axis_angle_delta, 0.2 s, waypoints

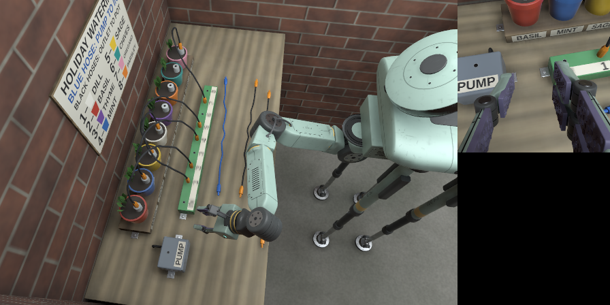R 718 375 176, 71 -15 -69, -20 -98 0, 40. Base. Camera 601 621 1131, 6 -45 -89, -99 -13 0

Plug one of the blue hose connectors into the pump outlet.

position: -0.9 -0.8 -0.3; rotation: 0.24 0.92 -0.31 9.7; gripper: 4.6
base: 0.0 0.0 0.0
